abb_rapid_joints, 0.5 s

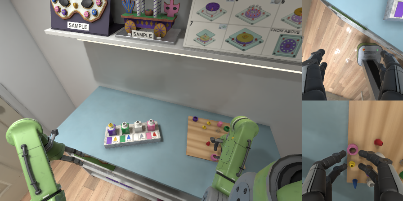R joints 42 -20 50 85 114 156 90, 340 -431 74, 0 1 -100, 95 -32 -1, 28, tips 19 -22 146, 18 22 146, -18 22 146, -18 -22 147. L joints 23 -37 91 64 73 -162 139, 396 333 166, 0 0 -100, 0 -100 0, 126, tips 18 74 147, 18 -74 147, -18 -74 147, -18 74 147. Torso joints 797. Base. Head -10 45. Camera 112 -14 776, 70 -12 -71, -17 -99 0
T_ROB_R: MoveAbsJ [42.4,-19.8,50.2,84.9,113.6,155.8,89.8], vmax, fine, tool0;
T_ROB_R: g_MoveTo 27.7;
T_ROB_R: Set_thumb [18.6,-21.8,146.4];
T_ROB_R: Set_index [18.4,21.9,146.3];
T_ROB_R: Set_middle [-18.4,21.6,146.3];
T_ROB_R: Set_ring [-18.4,-21.7,146.6];
T_ROB_L: MoveAbsJ [23.4,-37.1,90.9,63.9,72.5,-162.1,139.1], vmax, fine, tool0;
T_ROB_L: g_MoveTo 126.1;
T_ROB_L: Set_thumb [18.4,74.0,146.6];
T_ROB_L: Set_index [18.4,-74.1,146.5];
T_ROB_L: Set_middle [-18.4,-74.1,146.5];
T_ROB_L: Set_ring [-18.4,74.1,146.5];
Set_torso [796.8];
Set_base [0.0,0.0,0.0];
Set_head [-9.9,44.9];

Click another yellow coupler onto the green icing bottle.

T_ROB_R: MoveAbsJ [51.7,-13.1,44.9,82.3,116.9,151.5,89.6], vmax, fine, tool0;
T_ROB_R: Set_thumb [18.5,-21.8,146.4];
T_ROB_R: Set_index [18.4,21.8,146.3];
T_ROB_R: Set_middle [-18.4,22.3,146.1];
T_ROB_R: Set_ring [-18.4,-22.0,146.7];
Set_base [0.1,0.1,0.0];
